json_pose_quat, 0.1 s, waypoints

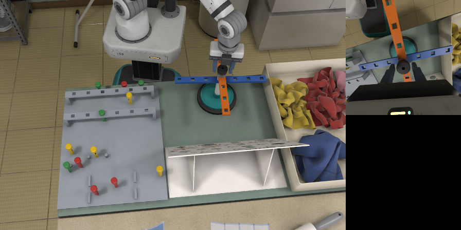R 359 399 195, 0 0 -100, -3 100 0, 46. Camera 1157 313 1208, -50 -6 -87, -13 99 1
{"arm": {"position": [0.359, 0.399, 0.195], "rotation": [0.000, 0.013, -1.000, 0.000], "gripper": 0.046}}

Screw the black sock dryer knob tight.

{"arm": {"rotation": [-0.002, 0.012, -1.000, 0.000], "gripper": 0.006}}
